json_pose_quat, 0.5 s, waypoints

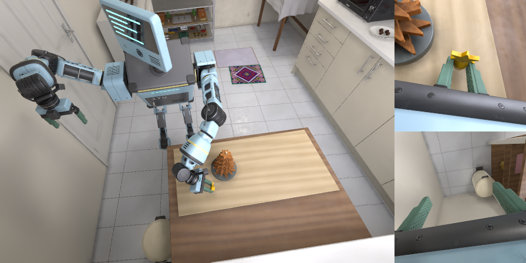R 392 -407 1152, 0 0 -100, 0 100 0, 110. L 667 164 816, 22 64 -74, 95 -32 0, 23. Base. Camera 973 90 1769, -57 5 -82, 16 99 -5
{"right": {"position": [0.392, -0.407, 1.152], "rotation": [0.000, 0.000, 1.000, 0.000], "gripper": 0.110}, "left": {"position": [0.667, 0.164, 0.816], "rotation": [0.210, -0.758, -0.543, -0.295], "gripper": 0.023}, "base": [0.000, 0.000, 0.000]}

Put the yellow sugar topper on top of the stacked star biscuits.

{"left": {"position": [0.649, 0.186, 0.925], "rotation": [0.123, -0.879, -0.316, -0.336], "gripper": 0.020}}
